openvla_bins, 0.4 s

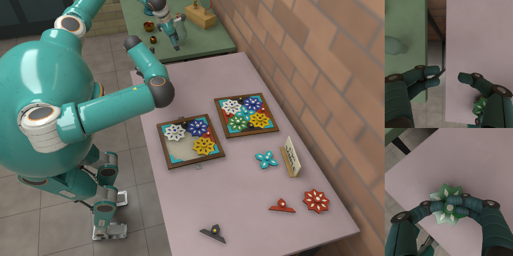R -170 -210 1291, 20 40 89, 92 23 -31, 10, tips 0 -16 130, 12 4 126, -12 17 131. L -71 -374 1311, 27 45 85, 24 82 -51, 30, tips 0 24 129, 12 -23 131, -12 -23 130. Camera 1742, 1 -63 -77

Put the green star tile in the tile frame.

154 173 74 127 138 139 1 128 128 128 128 128 128 128 128 128 128 128 128 128 128 128 61 128 128 128 128 128 128 128 128 128
